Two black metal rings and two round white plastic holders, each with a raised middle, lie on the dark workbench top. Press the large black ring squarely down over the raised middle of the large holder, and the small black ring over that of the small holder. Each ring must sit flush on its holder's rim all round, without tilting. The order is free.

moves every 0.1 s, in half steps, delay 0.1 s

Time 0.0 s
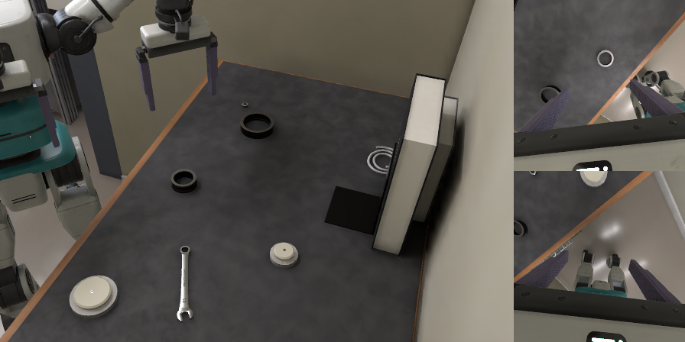C543 R394658431500600500409500458128e322602411 L468659476500600500410500457128e462604550

hold
L509506509
L522518523
L538530537e512548530
L553540550e502544541
L558546556e495542545
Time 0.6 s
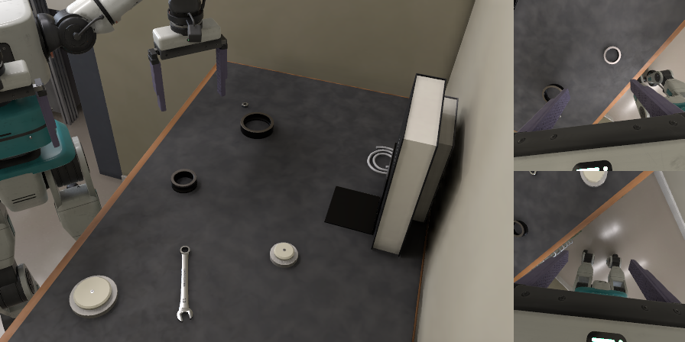C543 R394658431500600500409500457128e322602411 L474664482500600500410500457128e463610554

L560548560e488532544
L562548561e479512539
L562548561
L561548562
L562546559
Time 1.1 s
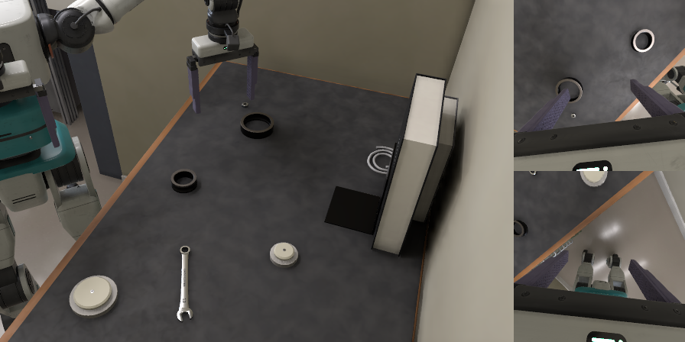C543 R394659431500600500409500457128e322602411 L491677499499600500410499457128e459617566

L562546559
L560548560
L555550554
L547552546
L533546531
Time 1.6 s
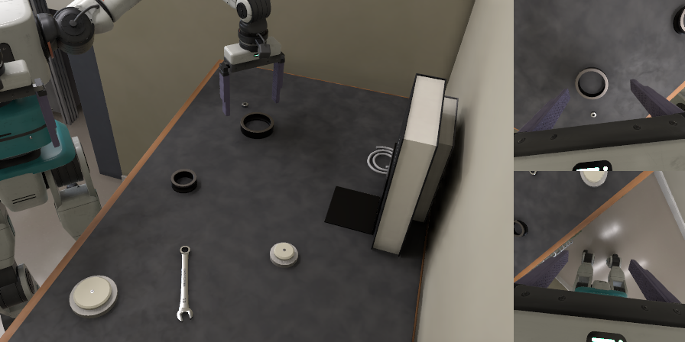C543 R394658431500600500409500457128e322602411 L507691515499600500410499457128e456618570

L515538513
L503524501
L499510498
hold
hold
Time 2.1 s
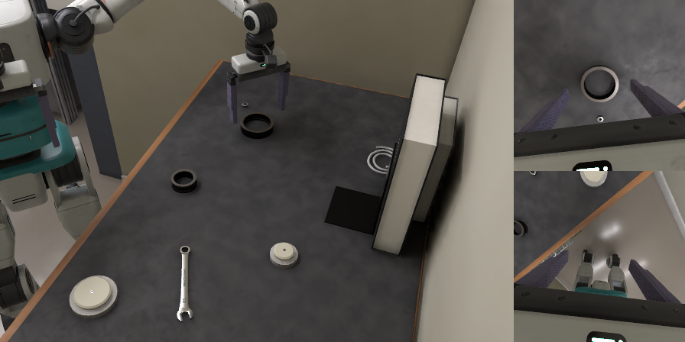C543 R394658431500600500409500457128e322602411 L510699517500600500410500457128e457619570

L500502500
L500514500
L500528500
L500536500
L498540501
L498534501
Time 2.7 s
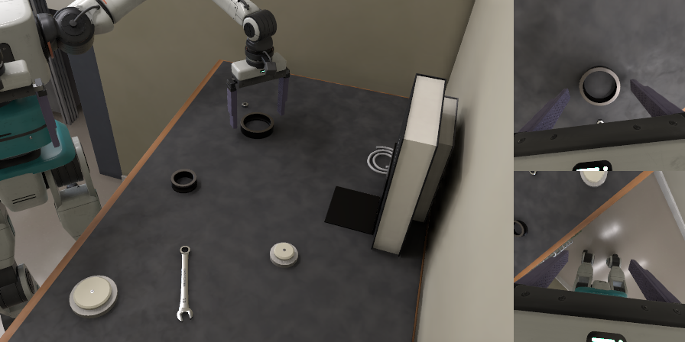C543 R394658431500600500409500457128e322602411 L510704517500600500410500457128e458620569

L500524500
L500514500
hold
hold
hold
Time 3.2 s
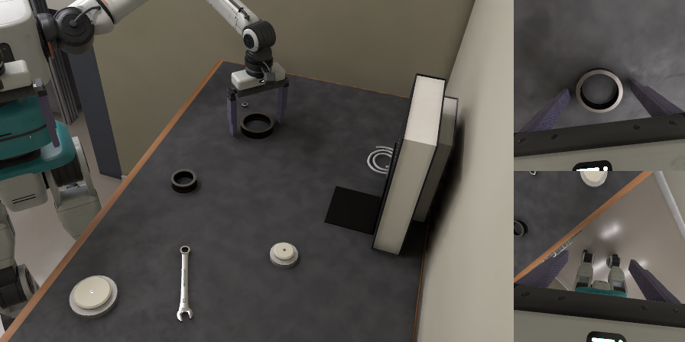C543 R394658431500600500409500457128e322602411 L509710517500600500410500457128e459621568

L500500500500500500460
L500500500500500500460
L500500500500500500460
L500500500500500500460
L500500500500500500460
L500500500500500500490
L500500500500500500490
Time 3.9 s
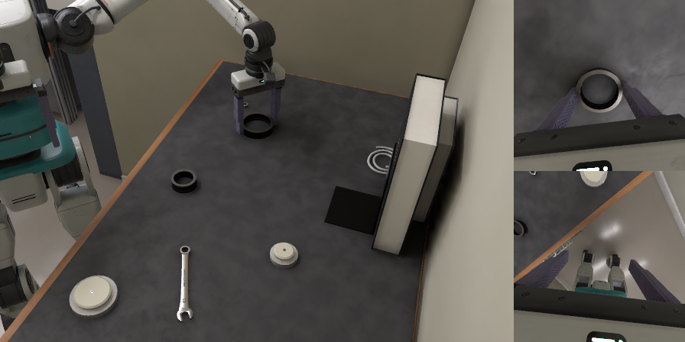C543 R394658431500600500409500457128e322602411 L509710517500600500410500457089e459621568

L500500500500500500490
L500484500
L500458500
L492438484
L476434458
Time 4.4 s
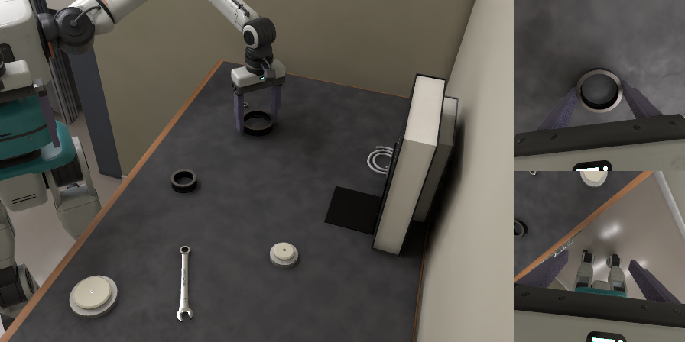C543 R394659431500600500409500457128e322602411 L510706517500600500410500457089e458620569

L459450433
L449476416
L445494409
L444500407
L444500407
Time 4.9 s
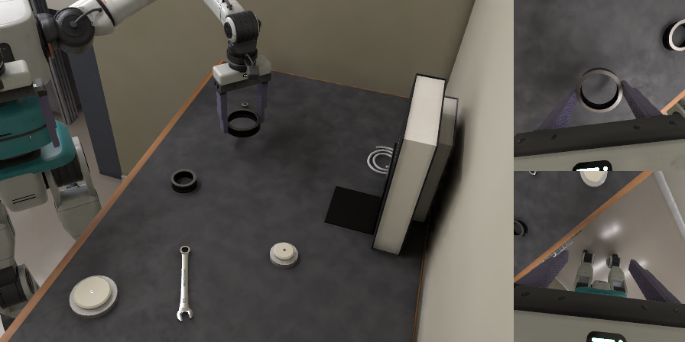C543 R394658431500600500409500457128e322602411 L498695499500600501410501457089e462623564

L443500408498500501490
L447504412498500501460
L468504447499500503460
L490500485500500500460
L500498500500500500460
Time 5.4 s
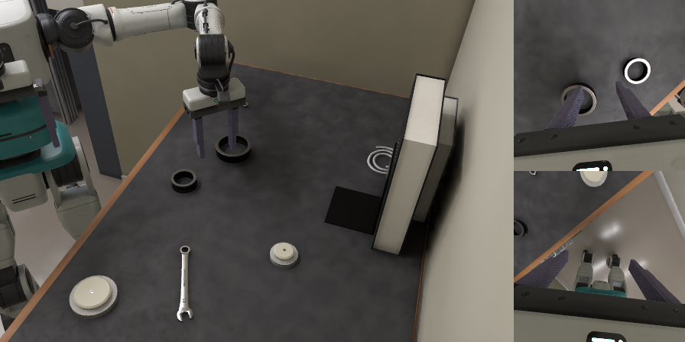C543 R394659431500600500410500457128e322602411 L485696476500600500410500457058e473643549

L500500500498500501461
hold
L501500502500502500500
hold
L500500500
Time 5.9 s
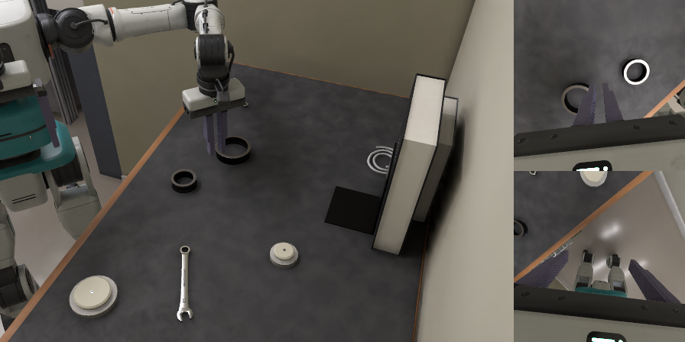C543 R394658431500600500409500457128e322602411 L485696476500600500410500457005e473643549

L501500502500500500540
L510500517500506500540
L523500538500512500540
L533500555500518500540
L537502564500522500540
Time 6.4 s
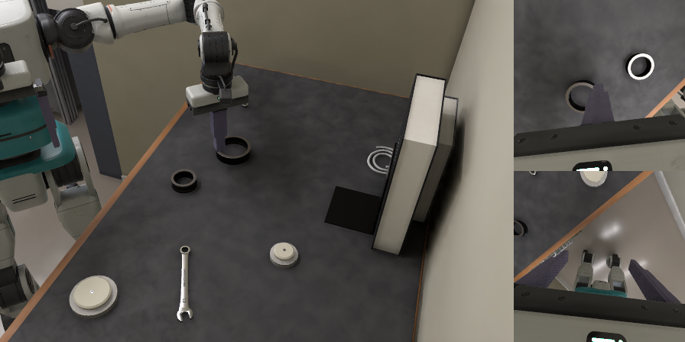C543 R394659431500600500409500457128e322602411 L487696481500600500408500461008e471637554

L531508552500516500540
L519516531500508500540
L509514514500504500540
L503506505500502500540
hold
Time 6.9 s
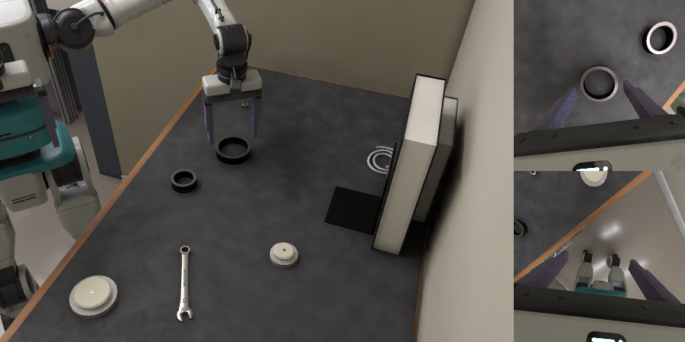C543 R394659431500600500409500457128e322602411 L494698492500600500404500474109e465625561

hold
L499514498
L499530498
L500538500
L500538500
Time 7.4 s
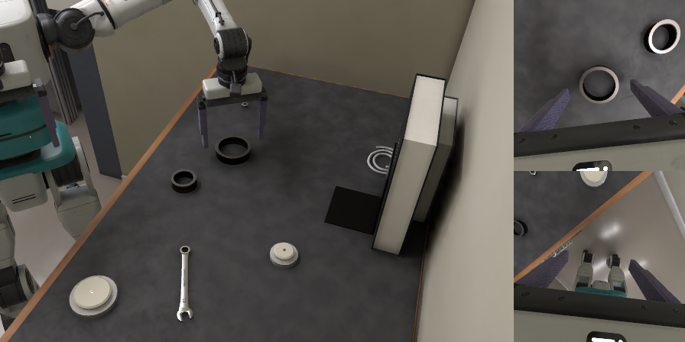C543 R394658431500600500409500457128e322602411 L494702492500600500403500474128e465626561

L500534500
L500526500
L501514502
hold
hold
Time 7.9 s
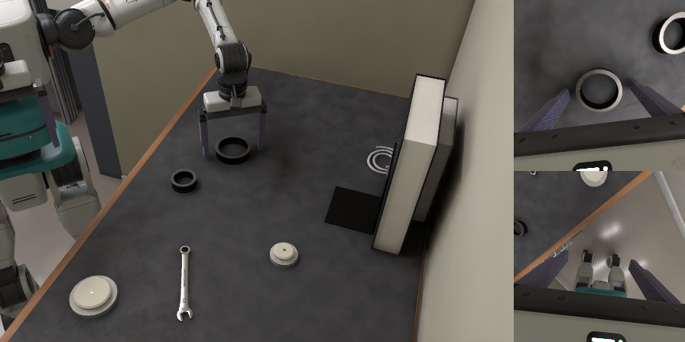C543 R394658431500600500409500457128e322602411 L494710492500600500404500474128e466627560

hold
L500500500500500500460
L500500500500500500460
L500500500500500500460
L500500500500500500460
L500500500500500500460
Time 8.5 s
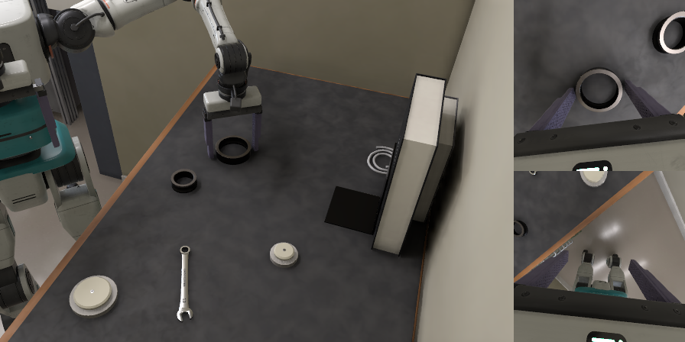C543 R394658431500600500409500457128e322602411 L494710492500600500403500474094e466627560

L500500500500500500490
L500500500500500500490
L500500500500500500490
L500486500
L502462499
L493440486
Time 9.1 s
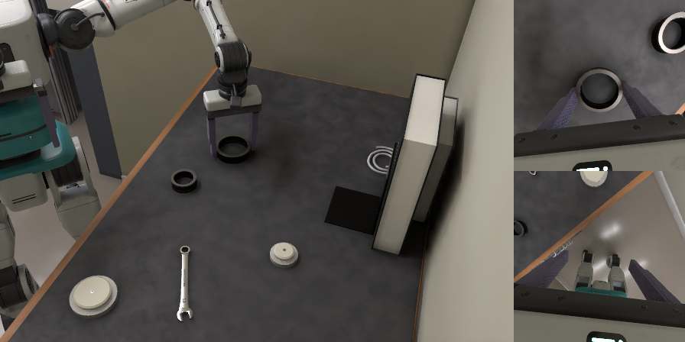C543 R394659431500600500409500457128e322602411 L494708492500600500403500474089e466626560

L477432462
L462448438
L453476420
L447496412
L445500409e530616392
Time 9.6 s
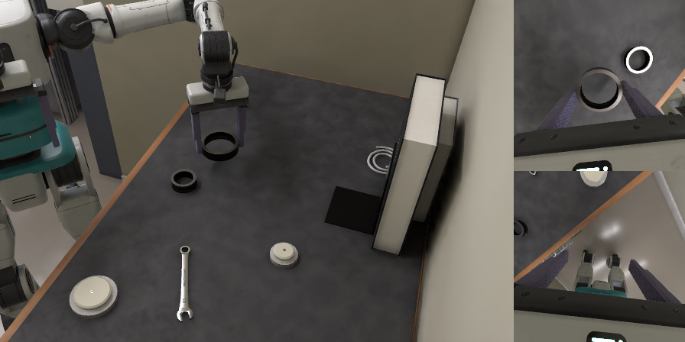C543 R394658431500600500409500457128e322602411 L485695477500600500404500474089e472639552

L445498409e519570391
L444496407e512532399
L443498410e507508408
L443500410e502496412
L445500409e498484412
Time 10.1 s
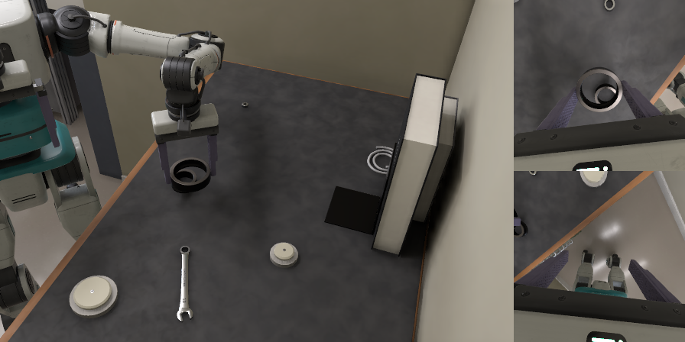C543 R394659431500600500409500458128e322602411 L470696452500600501404500474089e477657523

L445498409e493472412
L446496410e489468417
L446498411e484466419
L445498409e476470416
L445498409e467478412
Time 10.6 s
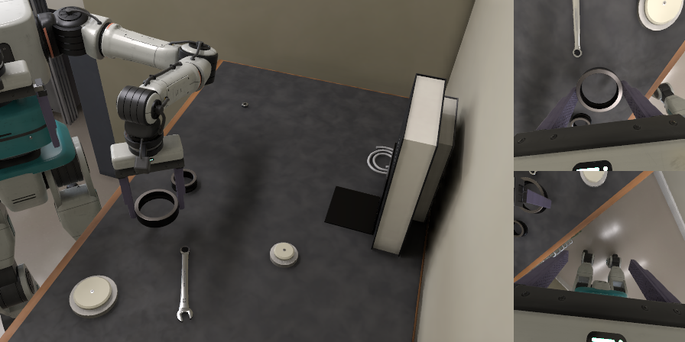C543 R394659431500600500409500457128e322602411 L455696426500600501404500474089e474650498

L446498410
L446498410
L443498410
L443498410
L447502412
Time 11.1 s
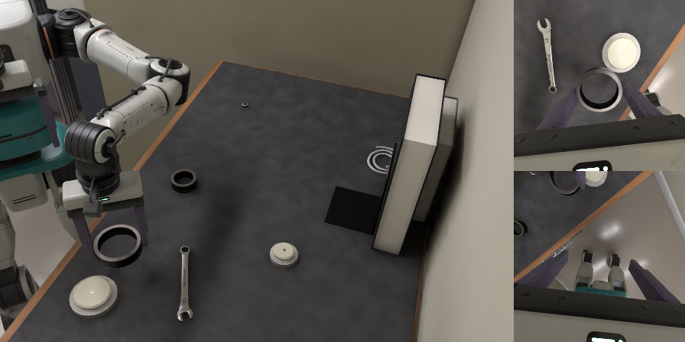C543 R394658431500600500409500457128e322603412 L439695401500600501404500474089e461646473

L450508420
L464518439
L482530471
L496528491
hold
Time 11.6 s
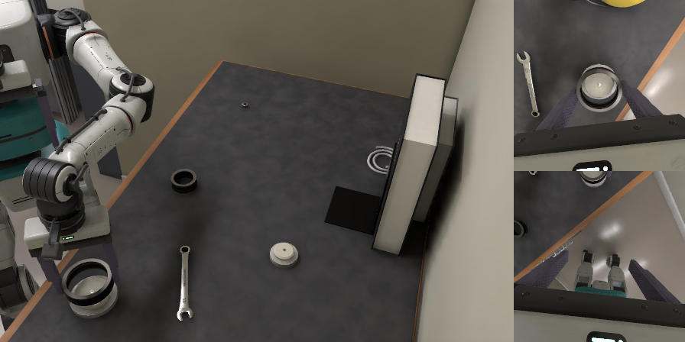C543 R394658431500600500409500457128e322603412 L430700386500600500404500474089e445645458

hold
L499500503
hold
hold
L500504500
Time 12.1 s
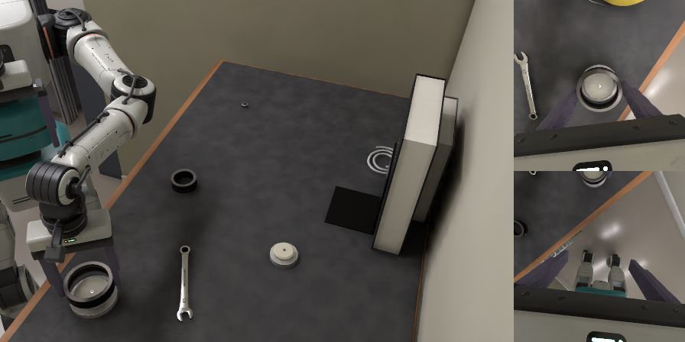C543 R394659431500600500409500457128e322603411 L430701385500600500404500474089e445646458

L500512500
L500516500
L500518500
L500520500
L500520500e501506502
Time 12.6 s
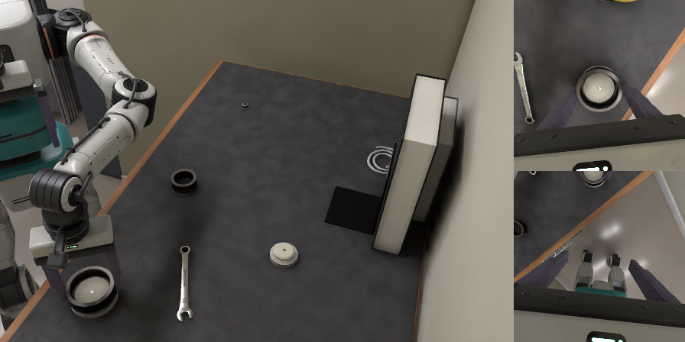C543 R394659431500600500409500457128e322603411 L430706385500600500403500474089e445648458

L501512502e504498503
hold
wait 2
L501510502500500500524
hold
hold
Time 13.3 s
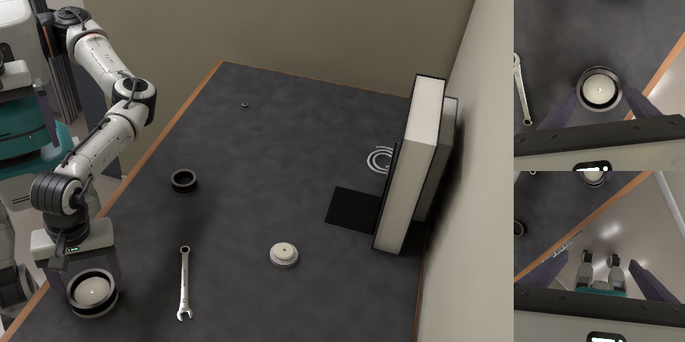C543 R394658431500600500409500457128e322602411 L430707385500600500403500474089e446648459

hold
hold
hold
hold
hold
L500472500500500500481
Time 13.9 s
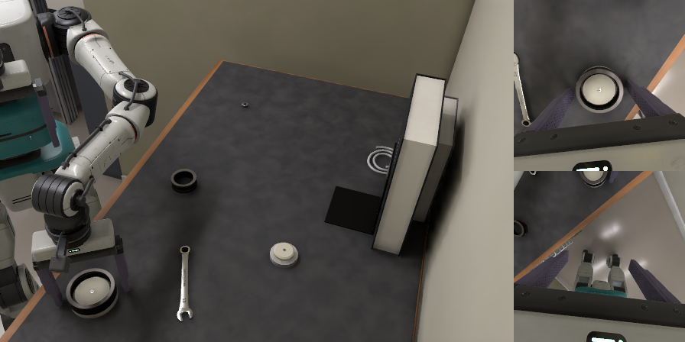C543 R394658431500600500409500457128e322602411 L430708386500600500403500474113e446649459

L501442502
L505420511
L512416525497498499500
L526442554495496498500
L538478584492494497500
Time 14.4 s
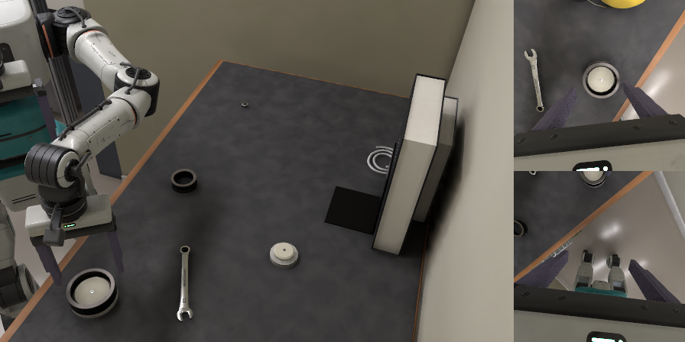C543 R394658431500600500409500457128e322602411 L431692388500600498404500473094e449642461

L544498596490494498500e585518595
L545504598490494498500e576514603
L545504598492494497500
L545506598493494499500
L545506598493494499500
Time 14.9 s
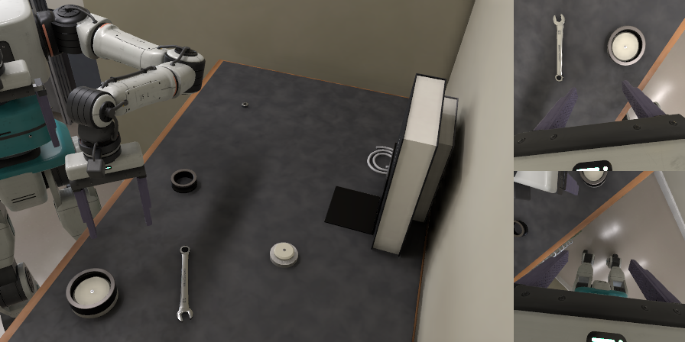C543 R394658431500600500409500457128e322602411 L443689413505599488405500468094e470645487

L545506598492492497500
L543506599492492497500
L542504597492494497500
L545504598491494495500
L544506596491494495500
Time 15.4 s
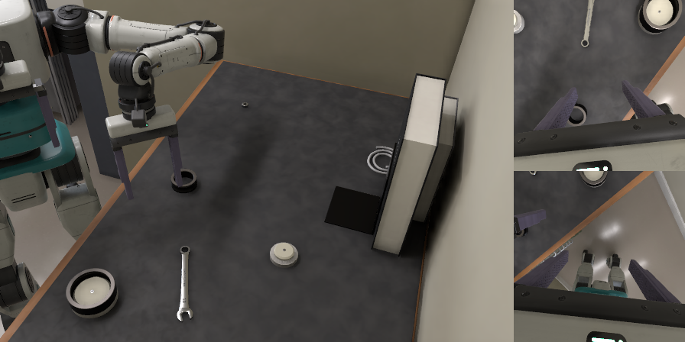C543 R394658431500600500409500457128e322602411 L456690441509597478408500462094e478646521

L541510591492494497500
L537518578495496498500e463478617
L522528547497498499500
L509532518
L503522505
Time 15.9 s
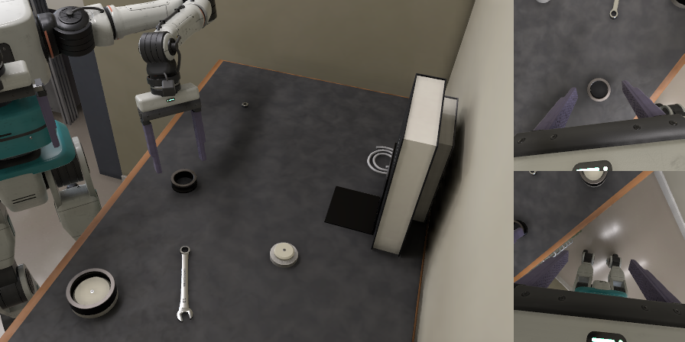C543 R394659431500600500409500457128e322602411 L465695462513595471409499458094e471641555

hold
hold
hold
hold
hold
L502514499
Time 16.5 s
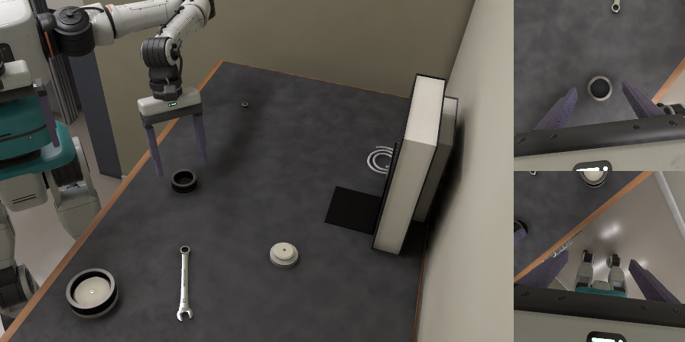C543 R394658431500600500410500457128e322602411 L466697463513595472409500458094e470640556

L502530499
L500538500
L500538500
L498534501
L498526501
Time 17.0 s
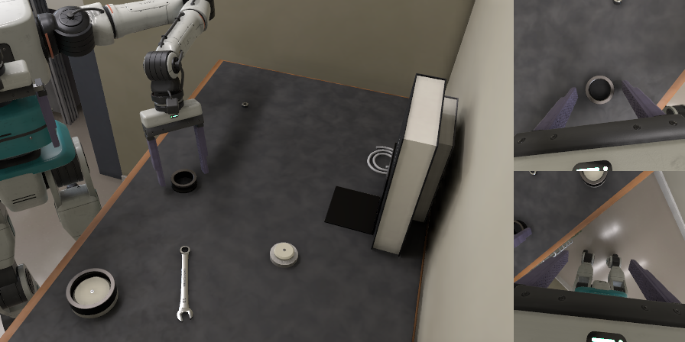C543 R394658431500600500409500457128e322602411 L466706463513595472409500458094e470640556

L500514500
hold
L500500500
hold
L500500500500500500460
L500500500500500500460
L500500500500500500460
L500500500500500500460
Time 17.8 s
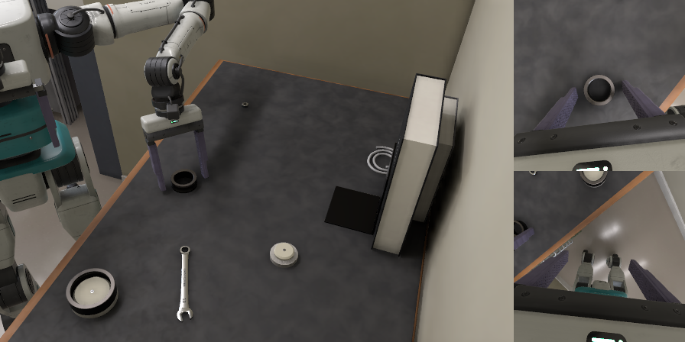C543 R394658431500600500409500457128e322602411 L466709463513595472409500458093e470640556

L500500500500500500460
L500500500500500500490
L500496500500500500490
L500474500500500500490
L505448496
L521436479
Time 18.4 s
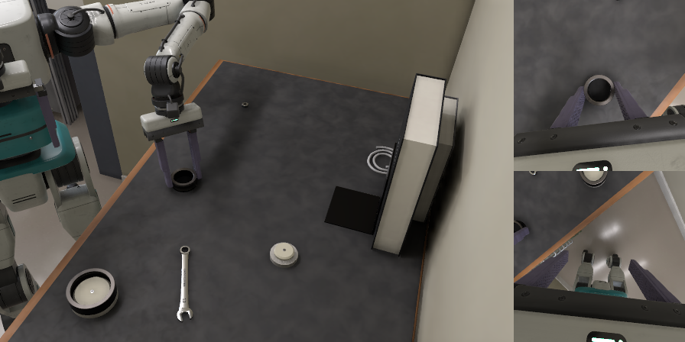C543 R394659431500600500409500457128e322602411 L466706463513595472409500458060e470640556

L543440460
L561464442
L572488432499498498500e525518432
L576498428e522512430
L578498427
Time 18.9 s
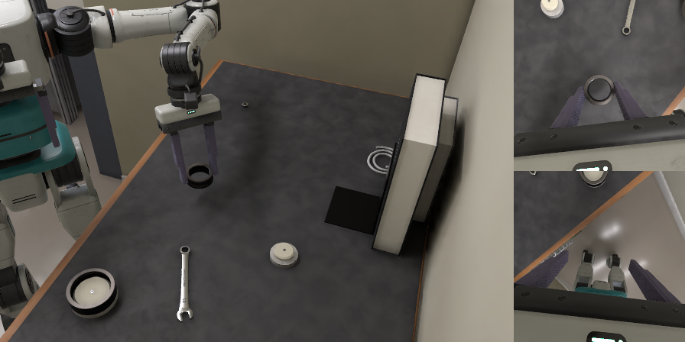C543 R394658431500600500410500457128e322602411 L479695451512595473410499457060e475644543

L580498426
L580500426
L580500426
L578498427
L578498427
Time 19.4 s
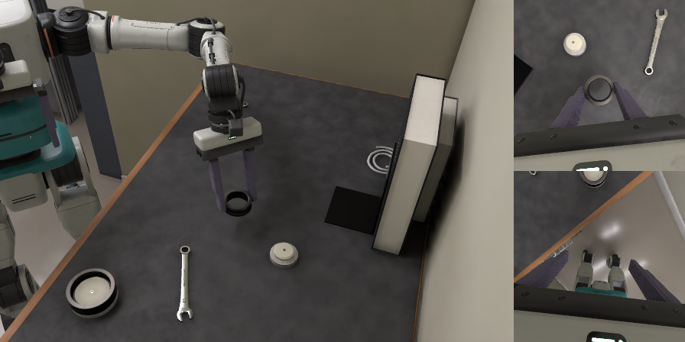C543 R394658431500600500409500457128e322602411 L500695431512595473410499457060e478648521

L578500427498500496500
L571504435
L564508443
L544518461
L521530483
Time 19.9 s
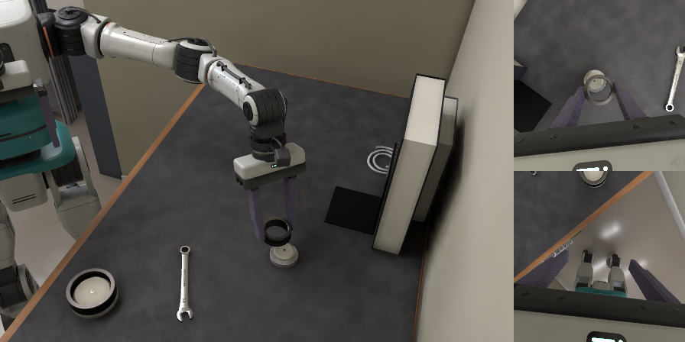C543 R394658431500600500409500457128e322602411 L520696412511595472409498458060e473646493

L510524497
L504508500
hold
hold
L501506502
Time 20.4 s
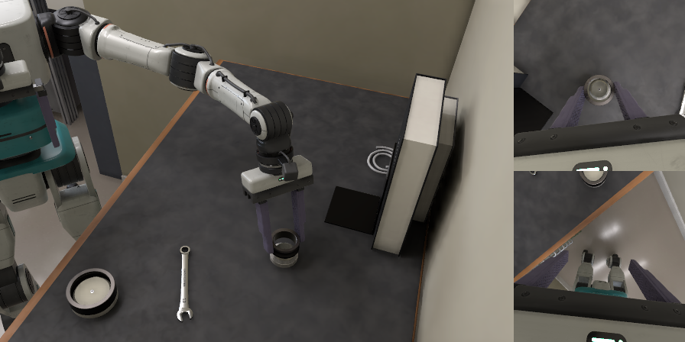C543 R394658431500600500409500457128e322602411 L522700410513595472410500457060e471647490

L501512502
L501516502
L500518500
L500520500
L500522500
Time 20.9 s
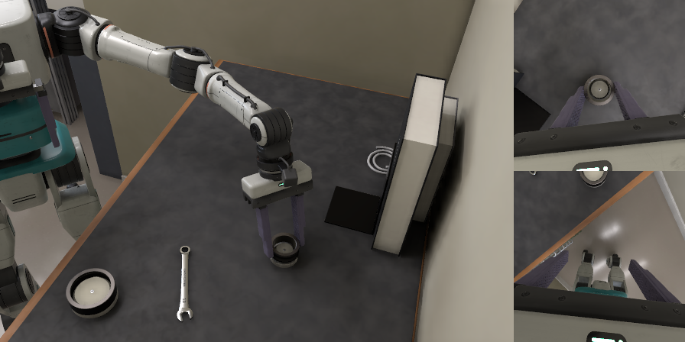C543 R394658431500600500409500457128e322602411 L523705410513595472410500457060e471649491

L500514500
hold
hold
L500510500500500500524
hold
hold
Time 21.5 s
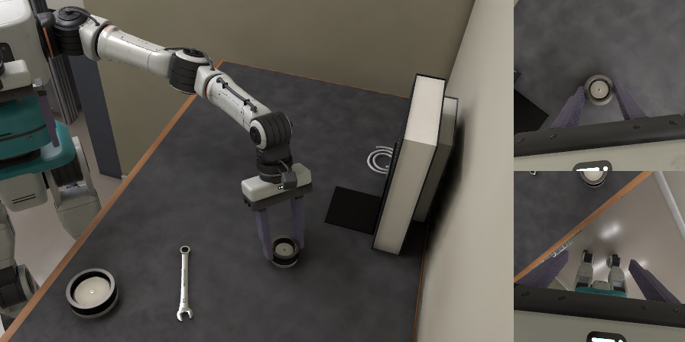C543 R394658431500600500409500457128e322602411 L523706410513595472410500457060e471650491

hold
hold
hold
L498494501
L499474503e504482500
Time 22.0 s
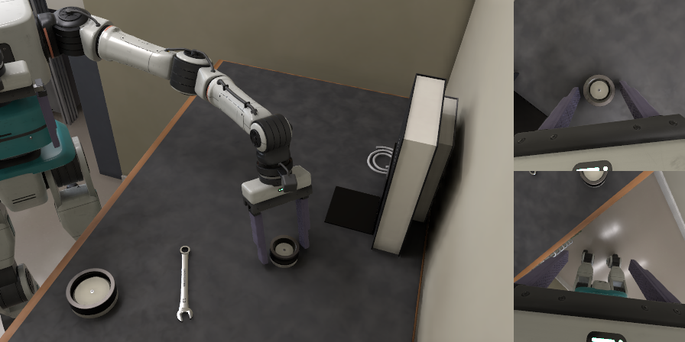C543 R394659431500600500409500458128e322602411 L523707410513595472410500457084e471651491

L502452499
L500430500
L498418501
L500424500
L500442500
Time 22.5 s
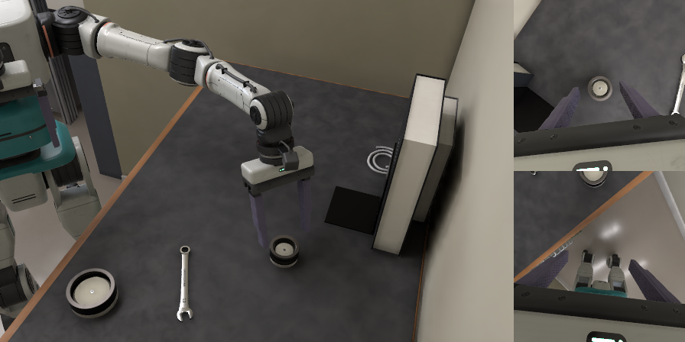C543 R394658431500600500409500457128e322602411 L523692410513595471410500457084e472643490

L500470500
L500492500
hold
hold
hold
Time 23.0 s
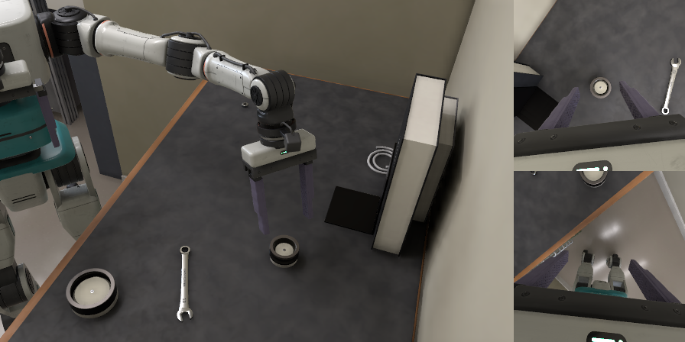C543 R394658431500600500409500457128e322602411 L523685410513595472410500457084e471639488

hold
hold
L500500500
hold
hold
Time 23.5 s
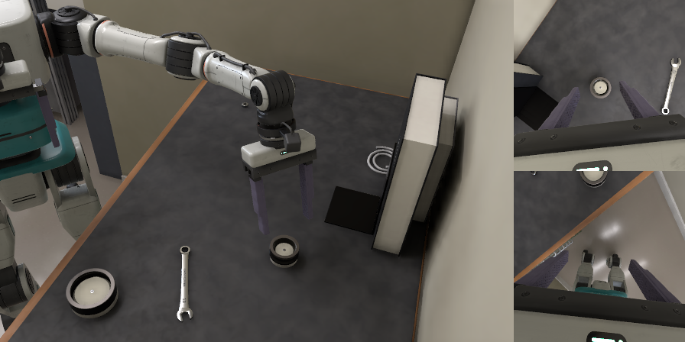C543 R394658431500600500409500457128e322602411 L523685410513595472410500457084e471639488

done
